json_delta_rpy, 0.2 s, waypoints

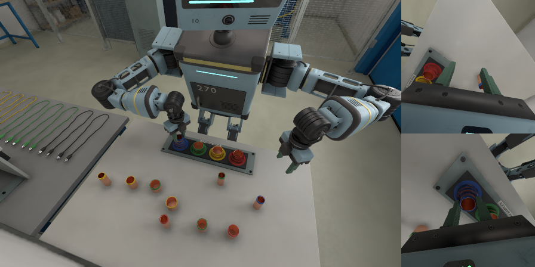R 309 -124 71, -1 0 -100, -87 49 1, 36. L 368 330 153, 1 -1 -100, 87 49 0, 58. Base. Camera 801 143 727, -62 -20 -75, -31 95 0

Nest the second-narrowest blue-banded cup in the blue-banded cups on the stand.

{"right": {"grip": 0.46}, "left": {"position": {"x": -0.1, "y": 0.0, "z": 0.0}}, "base": {"forward": -0.2, "left": 0.1, "turn_left": 0.0}}
